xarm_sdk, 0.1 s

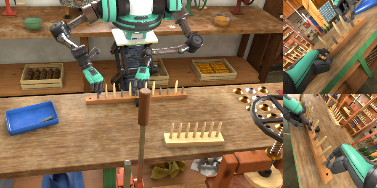R 499 -339 73, 0 1 -100, 84 55 1, 0, tips 15 36 124, 16 56 125, 6 45 63, -10 43 56, -22 42 51. L 462 -111 14, 22 -12 -97, -87 42 -25, 0, tips 32 -78 94, 29 -115 119, 5 -40 64, -10 -38 59, -22 -37 55. Base. Camera 1654 -501 913, -76 26 -59, 29 96 6
right.set_servo_cartesian([499.1, -338.6, 72.6, 179.6, -0.3, 123.1])
right.set_gripper_position(1)
right.move_thumb(14.8, 35.7, 123.9)
right.move_index(16.1, 56.3, 125.1)
right.move_middle(6.3, 45.5, 63.0)
right.move_ring(-10.0, 42.6, 56.0)
right.move_little(-21.8, 41.5, 51.0)
left.set_servo_cartesian([461.8, -111.1, 14.3, -165.7, -0.7, -115.9])
left.set_gripper_position(0)
left.move_thumb(32.3, -78.0, 94.4)
left.move_index(29.2, -115.2, 118.5)
left.move_middle(5.3, -39.7, 64.0)
left.move_ring(-9.5, -37.7, 58.7)
left.move_little(-22.0, -37.4, 54.8)
base.move(0.0, 0.0, 0.0)

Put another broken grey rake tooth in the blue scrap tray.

right.set_servo_cartesian([500.1, -339.2, 87.1, 179.7, -0.5, 123.2])
right.set_gripper_position(0)
right.move_thumb(18.3, 58.2, 115.4)
right.move_index(20.2, 34.7, 115.6)
right.move_middle(6.3, 45.5, 62.0)
right.move_ring(-10.5, 42.1, 56.4)
right.move_little(-21.1, 40.7, 51.9)
left.set_servo_cartesian([456.6, -107.2, -5.8, -170.5, 0.4, -116.2])
left.move_thumb(32.2, -77.9, 94.4)
left.move_index(27.1, -80.9, 125.9)
left.move_middle(5.3, -39.8, 63.9)
left.move_ring(-9.5, -37.7, 58.6)
left.move_little(-21.9, -37.4, 54.7)
base.move(-0.2, 0.1, 0.0)
